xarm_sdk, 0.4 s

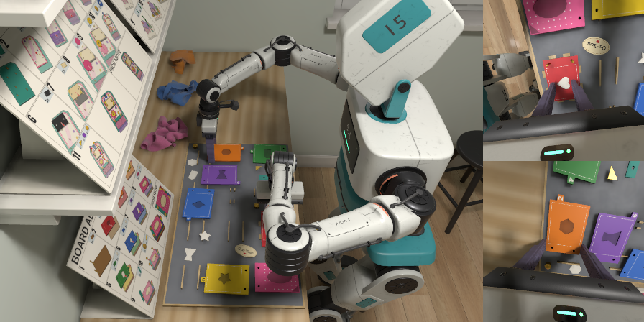R 541 -250 828, 0 0 -100, -1 100 0, 87. L 322 74 841, 0 0 -100, 100 1 0, 41. Base. Camera 417 828 1863, 1 -70 -71, -100 -2 1
right.set_servo_cartesian([540.7, -250.2, 828.3, 179.8, -0.1, -179.6])
right.set_gripper_position(581)
left.set_servo_cartesian([321.9, 74.5, 841.0, -180.0, 0.2, 90.7])
left.set_gripper_position(271)
base.move(0.0, 0.0, 0.0)

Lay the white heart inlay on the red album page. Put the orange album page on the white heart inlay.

right.set_servo_cartesian([523.7, -212.3, 861.1, 179.7, 0.1, -170.7])
right.set_gripper_position(505)
left.set_servo_cartesian([330.2, 109.6, 871.3, -180.0, 0.2, 90.6])
left.set_gripper_position(536)
